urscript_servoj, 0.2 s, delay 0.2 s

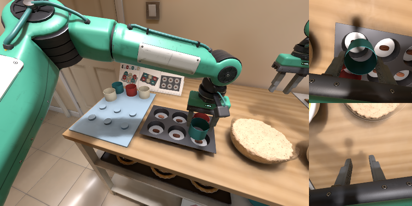R joints 133 70 -112 96 -74 107 -135, 520 -484 1013, 0 0 -100, 32 95 0, 36. L joints 121 -5 -100 93 121 -77 73, 425 -169 931, 0 1 -100, 32 95 1, 62. Torso joints 451. Base. Head -1 38. Camera 140 -5 1255, 79 -2 -62, -2 -100 0
servoj([2.3195, 1.2130, -1.9577, 1.6772, -1.2914, 1.8589, -2.3597]) # right
rq_move(172) # right
servoj([2.1167, -0.0885, -1.7534, 1.6179, 2.1129, -1.3518, 1.2675]) # left
rq_move(110) # left
set_torso([0.451])
set_base([0.000, 0.000, 0.0000])
set_head([-0.0213, 0.6616])

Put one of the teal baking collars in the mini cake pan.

servoj([2.1179, -0.1168, -1.7464, 1.6118, 2.1168, -1.3419, 1.2889]) # left
rq_move(115) # left
set_base([0.000, 0.000, -0.0004])
